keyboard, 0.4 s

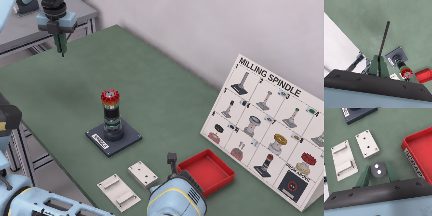R 6 988 805, -27 76 59, 91 0 42, 43. L -316 735 1176, 1 100 0, 99 -1 -16, 4. Base. Camera 1006, 0 64 77, 100 -1 0

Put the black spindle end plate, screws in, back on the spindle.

R> a1 r42 w1 x10 L> x4
